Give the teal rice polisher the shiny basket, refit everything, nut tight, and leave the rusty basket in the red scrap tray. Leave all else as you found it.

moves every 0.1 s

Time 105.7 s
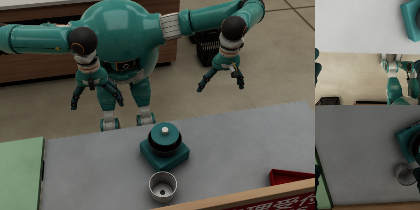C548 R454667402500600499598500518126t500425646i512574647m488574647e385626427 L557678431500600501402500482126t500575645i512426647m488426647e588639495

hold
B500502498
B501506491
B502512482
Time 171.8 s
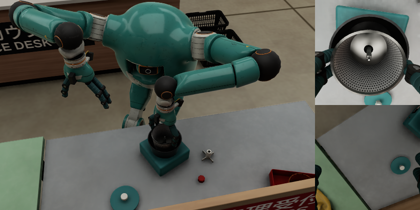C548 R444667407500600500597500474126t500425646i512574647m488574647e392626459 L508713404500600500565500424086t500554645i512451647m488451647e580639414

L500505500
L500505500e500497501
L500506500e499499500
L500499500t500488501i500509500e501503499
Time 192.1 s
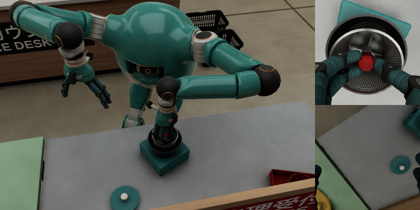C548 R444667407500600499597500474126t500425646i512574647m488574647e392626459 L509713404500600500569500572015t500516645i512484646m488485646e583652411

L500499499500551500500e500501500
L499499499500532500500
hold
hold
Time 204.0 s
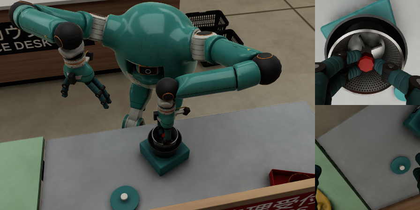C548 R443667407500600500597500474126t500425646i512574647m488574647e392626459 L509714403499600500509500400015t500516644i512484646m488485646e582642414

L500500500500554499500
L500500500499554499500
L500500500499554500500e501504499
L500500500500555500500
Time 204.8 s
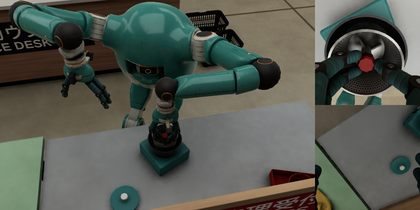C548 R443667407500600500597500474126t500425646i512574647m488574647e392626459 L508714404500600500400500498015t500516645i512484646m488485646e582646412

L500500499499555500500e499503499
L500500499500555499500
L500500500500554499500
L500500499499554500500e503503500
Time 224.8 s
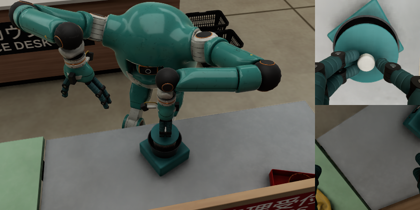C548 R444667407500600500597500474126t500425646i512574647m488574647e392626459 L509704404500600500501500600024t500521646i512480647m488481646e583648412

L500489500t500517500i500483500m500482500
L501481500t500521500i500479500m500478501
L501473503m500483500
L506471512
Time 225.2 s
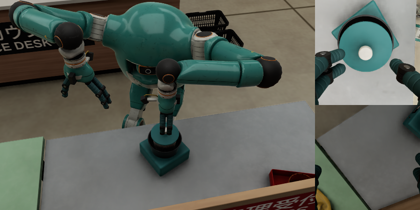C548 R443667407500600500597500474126t500425646i512574647m488574647e392626459 L509695405500600500501500600065t500542646i512460647m488459647e583645413

L511473522
L515480529e514489513
L516487532t500501500e516490514
L514492528
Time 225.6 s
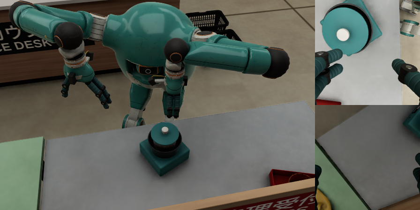C548 R444667407500600500597500474126t500425646i512574647m488574647e392626459 L515687418500600500501500600069t500544646i512458647m488457647e588640418

L510494521
L505497511
L502499504
hold
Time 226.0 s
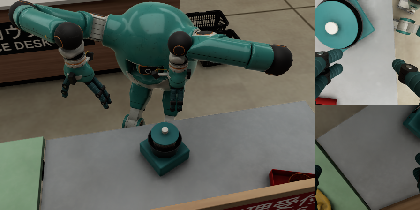C548 R443667407500600500597500474126t500425646i512574647m488574647e392626459 L517686422500600500501500600070t500544646i512458647m488457647e591639421

hold
hold
hold
hold
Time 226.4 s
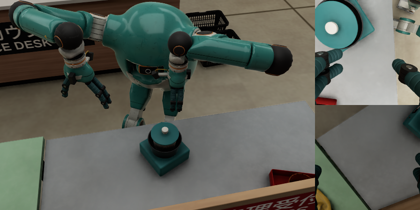C548 R443667407500600500597500474126t500425646i512574647m488574647e392626459 L517686422500600500501500600070t500544646i512458647m488457647e591639421

hold
hold
hold
hold
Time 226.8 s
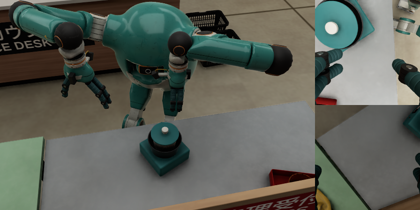C548 R444667407500600500597500474126t500425646i512574647m488574647e392626459 L517686422500600500501500600070t500544646i512458647m488457647e591639421

done
